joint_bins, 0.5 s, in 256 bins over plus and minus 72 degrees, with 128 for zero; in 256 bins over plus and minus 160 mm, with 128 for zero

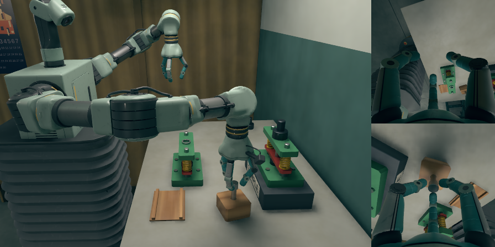R joints 99 34 -105 74 -111 100 7, 596 -251 104, 0 -1 -100, -100 -1 0, 30, tips 0 -23 147, 19 11 147, -20 12 147. L joints 117 59 -87 111 -120 140 20, 403 312 290, 0 0 -100, 96 29 0, 62, tips 0 39 146, 34 -19 146, -34 -20 147. Torso joints 352. Base. Camera 464 -913 563, -1 92 -38, 100 0 -3

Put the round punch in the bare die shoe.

128 128 128 128 128 128 128 8 128 133 128 124 126 128 132 126 128 128 128 128 128 128 128 128 112 128 128 128 128 128 128 128 128 128 128 128 128 128
